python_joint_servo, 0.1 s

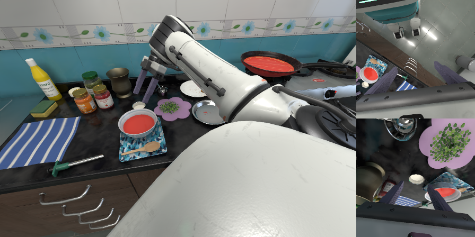R joints 103 18 127 41 79 94 55, 581 -427 81, 18 55 -82, -95 31 0, 83. L joints 136 25 -97 93 -48 101 -111, 372 89 321, 0 0 -100, 0 100 0, 128. Torso joints 330. Camera 118 -68 455, 42 -60 -68, -82 -57 0
right.servo_j([1.803, 0.322, 2.222, 0.722, 1.372, 1.646, 0.964])
right.gripper.move(0.083)
left.servo_j([2.376, 0.444, -1.699, 1.619, -0.833, 1.758, -1.941])
left.gripper.move(0.128)
torso.move(0.330)

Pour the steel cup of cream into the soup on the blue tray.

right.servo_j([1.797, 0.317, 2.225, 0.726, 1.375, 1.638, 0.963])
